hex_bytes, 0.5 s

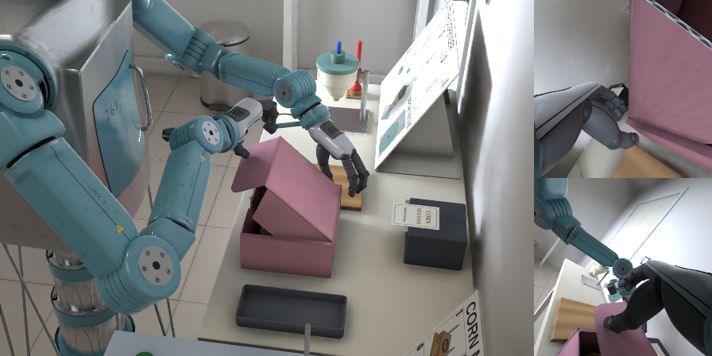R -22 757 1194, 27 82 50, 52 -56 64, 66, tips 15 6 124, 21 88 125, 4 87 125. L 152 884 1201, 18 97 -18, -68 26 68, 45, tips 15 -17 124, 22 -76 125, 4 -77 125. Base. Camera 1785, 0 58 81, 100 0 0

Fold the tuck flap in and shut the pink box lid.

7157388B578E7BC8F84DF8097F37F88008008008008008008A8898885800800800878800800800800800800800800800800800800
